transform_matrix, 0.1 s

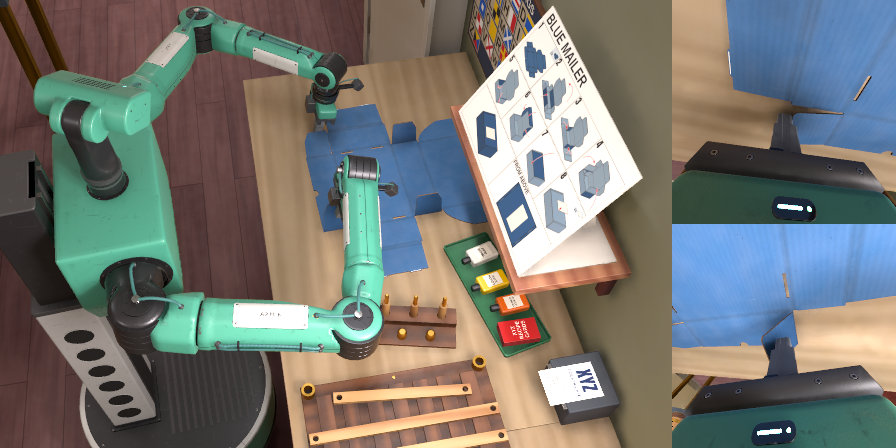R 529 55 920, -16 22 -96, -5 -98 -22, 0. L 543 369 878, -17 1 -99, -3 -100 0, 0. Base. Camera 291 -955 2373, 12 55 -82, 97 -23 -1
right matrix: 0.986 -0.047 -0.162 0.529 -0.010 -0.975 0.221 0.055 -0.168 -0.216 -0.962 0.920; gripper: 0.000
left matrix: 0.985 -0.029 -0.171 0.543 -0.028 -1.000 0.008 0.369 -0.171 -0.004 -0.985 0.878; gripper: 0.000
base: 0.000 0.000 0.000

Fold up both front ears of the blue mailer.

right matrix: 0.986 -0.047 -0.159 0.530 -0.005 -0.967 0.256 0.079 -0.166 -0.252 -0.953 0.900
left matrix: 0.985 -0.028 -0.170 0.543 -0.027 -1.000 0.007 0.369 -0.170 -0.003 -0.985 0.878
